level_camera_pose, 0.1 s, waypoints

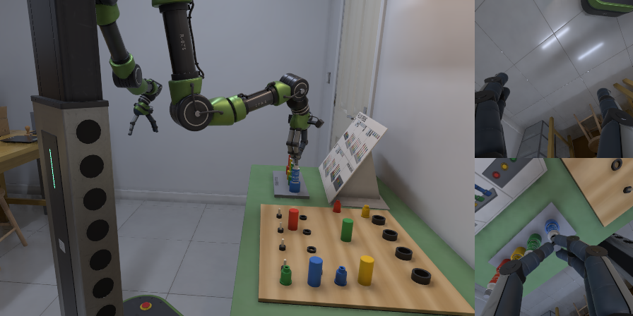R 214 283 1118, -4 100 -7, -64 -8 -76, 1, tips 0 -9 146, 12 9 147, -12 10 147. L -491 335 1744, 0 100 0, -70 0 -71, 126, tips 0 75 145, 12 -74 147, -12 -74 147. Base. Camera 433, 1 26 97, 100 -2 0
R554571530496600493436492424001t500500500i500500500m500500500 L377584686500600500430500429126t500500500i500500500m500500500 B500500500

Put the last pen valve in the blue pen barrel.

R554573530492600494436490424000t500505498i500496498m500496498
